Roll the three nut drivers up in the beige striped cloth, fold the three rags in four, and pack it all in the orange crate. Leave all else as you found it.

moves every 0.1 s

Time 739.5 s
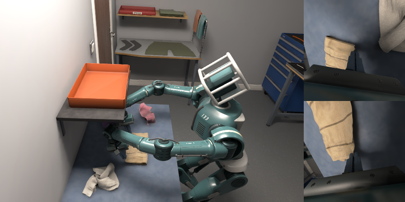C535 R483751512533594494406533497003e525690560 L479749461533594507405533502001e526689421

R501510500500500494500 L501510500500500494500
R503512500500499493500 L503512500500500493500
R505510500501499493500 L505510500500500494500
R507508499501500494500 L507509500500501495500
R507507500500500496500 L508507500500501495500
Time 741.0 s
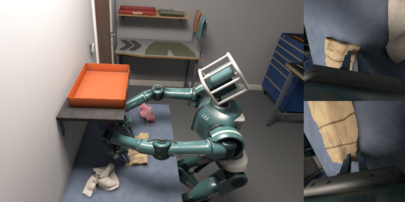C535 R486757512546589494411546496020e524696554 L482755461545589507411545502019e526695427

R498486503 L498491501
R497472506 L496481502
R502468510500500503500 L498478503500500503500
R508472514501500506503e506476533 L501480505499499506515
R513475517501500508500e510475540 L504481506499499508500
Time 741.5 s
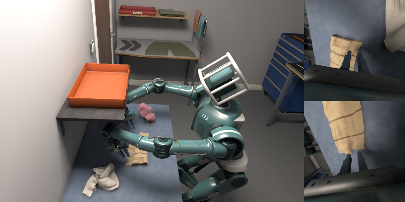C535 R487743517540592495408540497023e525687562 L482745463540592506408540501024e526690425

R517479518501500508506e513478540 L507484508499500509528
R519483519501500508500 L511488510498500509500
R521484520501500508504 L513490512499500508524
R522486520501501509500 L514493512499500508500
R522487520501501509503 L515495512499499509521e506484487
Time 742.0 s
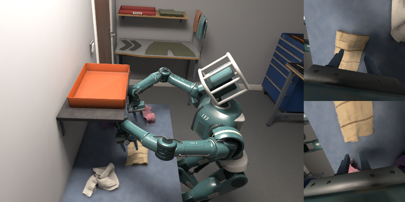C535 R499734528523597497403523498033e535678584 L489740469523597503403523500066e529681414

R523488520501500508500 L516497512499499509500
R524488520501500508504 L516499512499500509520
R523489520501500508500 L516500513499500508500
R523489520501500508504 L516500513499500508519
R524489519502500508500 L515501512499500509500
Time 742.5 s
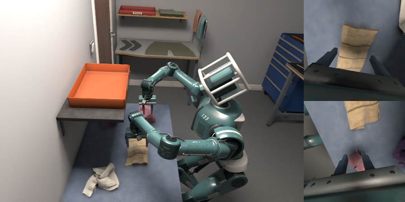C535 R512728539506600499400506499041e549674601 L498739475506600501400506499104e531674410

R523490518502500508500 L514502511499500508500
R514494511 L509502507499500504500
R504499504500500501500 L503501503
L499500500500500500500
hold
hold
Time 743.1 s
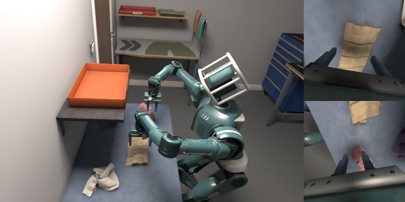C535 R517726543500600500400500499041e556674607 L501740478500600500400500499105e532672410

L500500500
L501505501
L502515503
L502522504
L502523504
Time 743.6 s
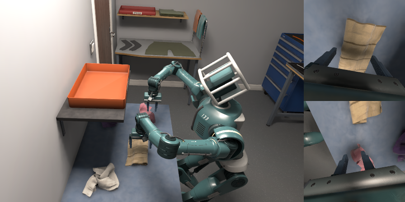C535 R517726543500600500400500499041e556674607 L502747479500600500400500499105e531675411

L502521503
L501519501
L500518500
L500518500
L500513500
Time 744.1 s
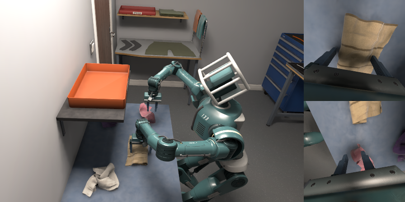C535 R517726543500600500400500499041e556674607 L502757479500600500400500499105e529680413

L500506500
hold
hold
L500500500500500500496
hold
L500500500500500500496
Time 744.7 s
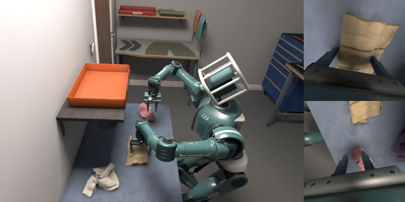C535 R517726543500600500400500499041e556674607 L502758480500600500400500499100e529681413

L500500500500500500496
hold
L500500500500500500496
hold
L500500500500500500496
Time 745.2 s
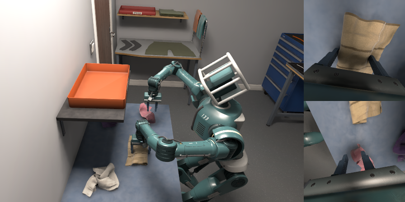C535 R517726543500600500400500499041e556674607 L502758480500600500400500499089e529681413

hold
L500500500500500500496
hold
L500499500500500500496
hold
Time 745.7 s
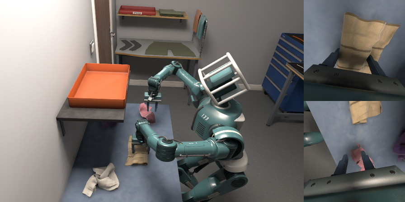C535 R517726543500600500400500499041e556674607 L502758480500600500400500499081e529681413

L500500500500500500496
hold
L500500500500500500496
hold
L500500500500500500496
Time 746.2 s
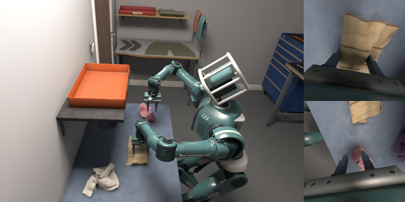C535 R517726543500600500400500499041e556674607 L502758480500600500400500499073e529681413

hold
L500500500500500500496
hold
L500500500500500500496
hold
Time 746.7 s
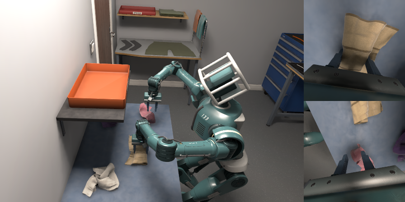C535 R517726543500600500400500499041e556674607 L502758480500600500400500499061e529681413

L500500500500500500496
hold
L499500500500500500496
hold
L500501500
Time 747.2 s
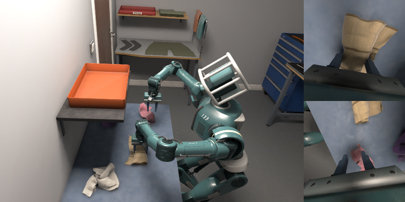C535 R517726543500600500400500499041e556674607 L502758480500600500400500499058e529681413

hold
L500500500500500500496
L500500500
L500500500500500500505
hold
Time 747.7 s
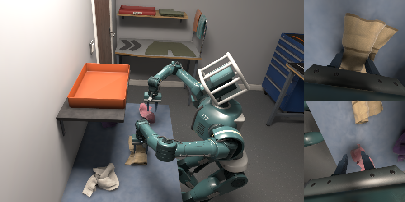C535 R517726543500600500400500499041e556674607 L502758480500600500400500499057e529681413

hold
L500494500
L499487500
L499484500500500497505
L499485500500500495505
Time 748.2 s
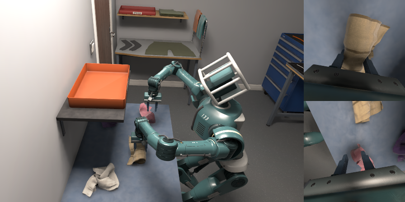C535 R517726543500600500400500499041e556674607 L502752479503600500400503499049e529679413

L498485500500500493505e500495504
L496485500500500492505e499497506
L495486500500500491505e499499506
L496491500500500493505
R500500500 L498496500500500497505
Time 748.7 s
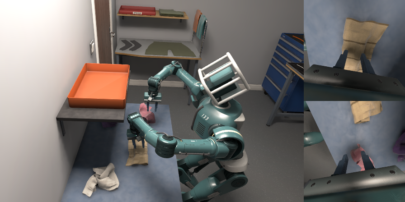C535 R517726543500600500400500499041e556674607 L500746480517599500401517499036e529678416

L500500500500500500505
L500500500500500500505
L500500500500500500505
L500500500500500500505
L500500500500500500505
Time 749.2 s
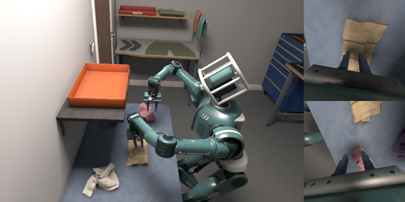C535 R517726543500600500400500499041e556674607 L500746480517599500401517499024e529678416

L500500500500500500505
L500500500500500500505
L500500500500500500505
L500500500500500500505
L500500500500500500505
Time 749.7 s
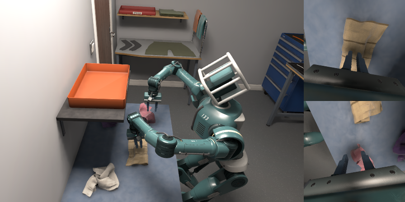C535 R517726543500600500400500499041e556674607 L500746480517599500401517499011e529678416

L500500500500500500505
L500500500500500500505
L500500500500500500505
L500500500500500500505
L500500500500500501540
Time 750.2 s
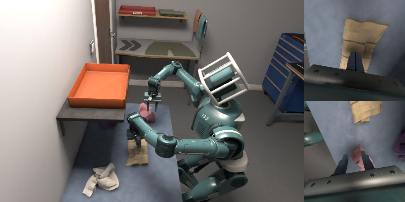C535 R517726543500600500400500499041e556674607 L500746480517599500401517499001e529678416

L503499500500500503540
L505498501500500506540
L505499501500500508540
L505502501500500507540
L503505501500500507540
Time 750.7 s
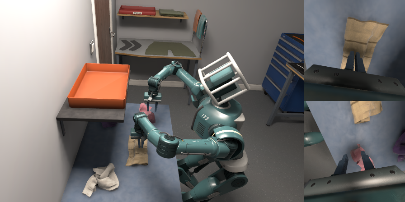C535 R517726543500600500400500499041e556674607 L502746480505600500400505499010e530676413

L501507501500500506540
L500505500500500504540
L500501500500500501540
L500500500500499500540
L500501500500500500540
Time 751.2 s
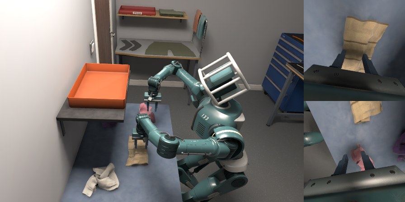C535 R517726543500600500400500499041e556674607 L502748480500600500400500499055e530675412

L500506500500500500540
L500511500500500500540
L500513500
L500513500
L500513500
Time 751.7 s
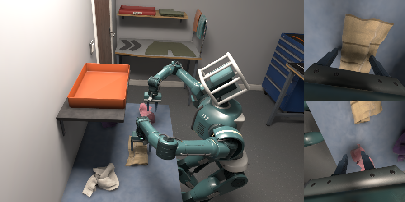C535 R517726543500600500400500499041e556674607 L502753480500600500400500499095e529678413

L500513500
L500512500
L500511500
L500507500
hold
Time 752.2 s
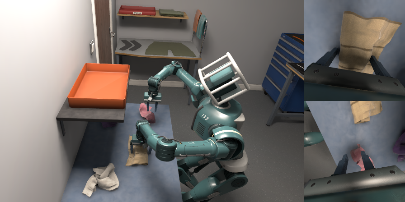C535 R517726543500600500400500499041e556674607 L502759480500600500400500499099e529681413

hold
L500500500500500500460
L500500500500500500460
L500500500500500500460
L500500500500500500460
L500500500500500500460
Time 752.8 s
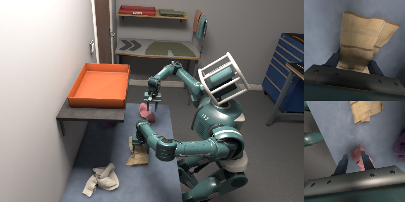C535 R517726543500600500400500499041e556674607 L502759480500600500400500499067e529681413

L500500500500500500490
L500500500500500500490
L500500500500500500490
L500500500500500500490
L500500500500500500490
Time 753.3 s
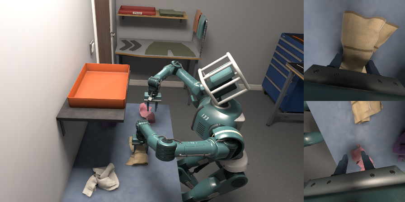C535 R517726543500600500400500499041e556674607 L502759480500600500400500499057e529681413

L500500500500500500490
L500501500500500500490
hold
hold
L500502499
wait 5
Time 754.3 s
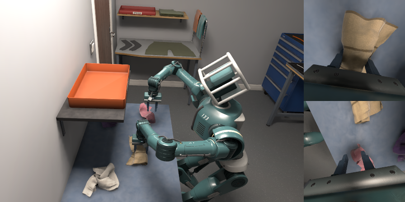C535 R517726543500600500400500499041e556674607 L502758480499600500400499499056e529681413

hold
L500501500
L500500500
L500499500
L500498500
L500498500500500500490
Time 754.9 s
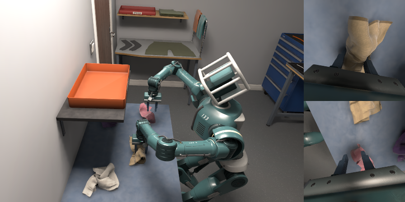C535 R517726543500600500400500499041e556674607 L502758480500600500400500499047e529681413

L500498500500500500490
L500497500500500500490
L500497500500500500490
L500498500500500500490
L500500500500500500490
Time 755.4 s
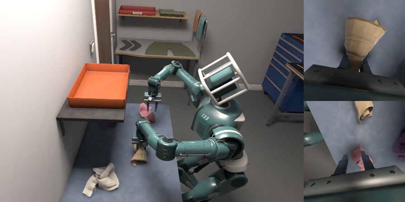C535 R517725543500600500400500499041e556674607 L502756480500600500400500499026e529680413

L500501500500500500490
L500500500500500500490
L500500500500500500490
L500500500500500500490
hold
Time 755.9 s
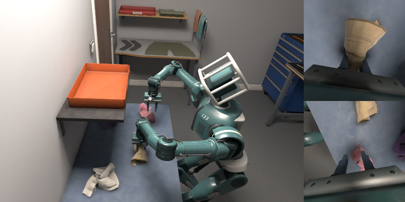C535 R517726543500600500400500499041e556674607 L502757480500600500400500499026e529680413

hold
L499497500
L499493500
L498491500
L498491500
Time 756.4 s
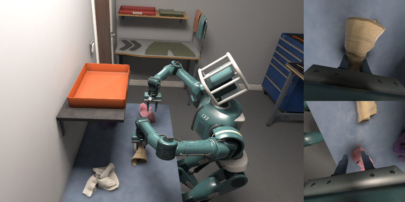C535 R517726543500600500400500499041e556674607 L502754480500600500400500499026e529679413

L498490500
L498490500
L498491500
L498492500
L498491500
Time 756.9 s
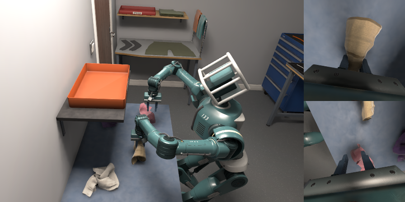C535 R517726543500600500400500499041e556674607 L501750480500600500400500499026e530677413

L498492500
L499495500
hold
hold
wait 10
B501499500
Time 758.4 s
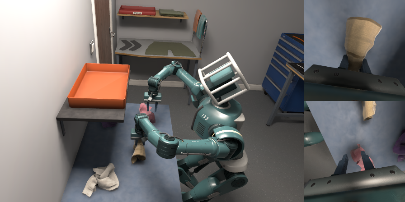C535 R516726543500600500400500499041e556674607 L500748480500600500400500499026e530676413

B502498500
B504497500
B505496499
B505495499
B506494500
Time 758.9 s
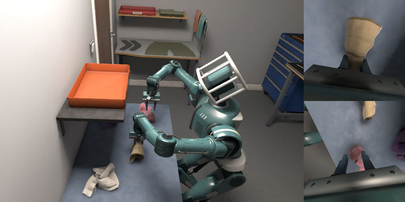C535 R514726545500600500400500499041e554674609 L498748482500600500400500499026e528676415

B507494500
B507494499
B507493499
B507493499
B507493499
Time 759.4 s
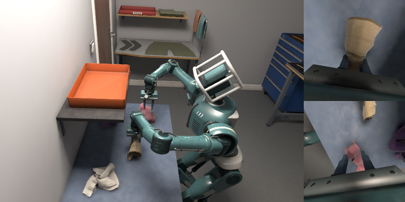C535 R510726549500600500400500499041e550674613 L494748486500600500400500499026e523676419

B507494500
B507494500
B506495500
B504496499
B503497499
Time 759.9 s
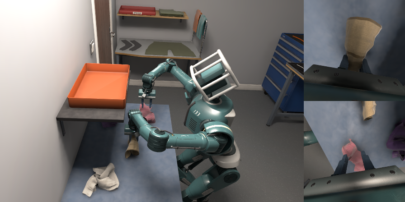C535 R507726552500600500400500499041e547674616 L491748489500600500400500499026e520676422

B503498500
B502498500
hold
B501499500
B503498500
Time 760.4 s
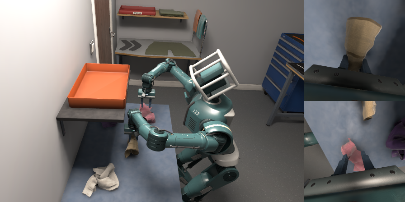C535 R506725553500600500400500499041e546674617 L490747490500600500400500499026e519676423

B505496500
B506494499
B507493499
B507494499
B506495500
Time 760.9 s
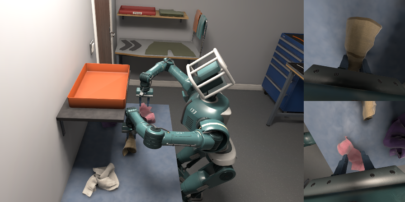C535 R503726557500600500400500500041e543674620 L486748494500600500400500500026e515676426

B505495500
B504496500
hold
hold
hold
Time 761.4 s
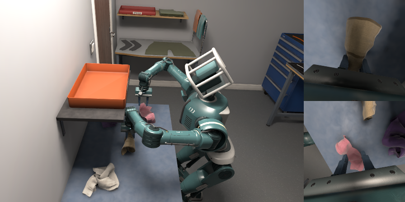C535 R502725558500600500400500500041e541674621 L485747495500600500400500500026e514676428

hold
hold
hold
hold
hold
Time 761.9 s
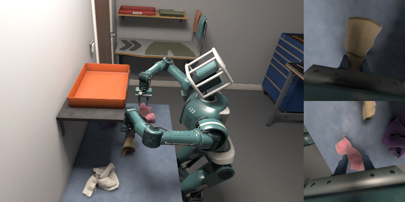C535 R502726558500600500400500500041e541674621 L485748495500600500400500500026e514676427

hold
hold
L488498491
L476496483
L471497481
L471499483
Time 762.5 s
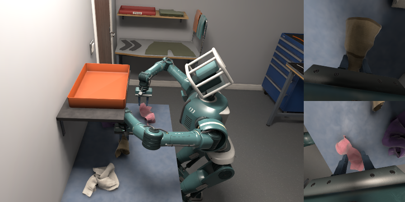C535 R502726558500600500400500500041e541674621 L475747488500600500400500500026e514677426

L469502486
L469505490
L475506495499500501500
L481506499499500502500
L483506500500500503500
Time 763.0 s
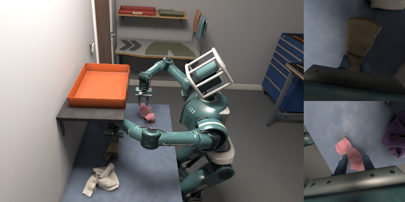C535 R502726558500600500400500500041e541674621 L460750485499600499400499499026e512682431

L483506499
L483505500500500502500
L483504500500500503500
L483505500
L483504499500500502500
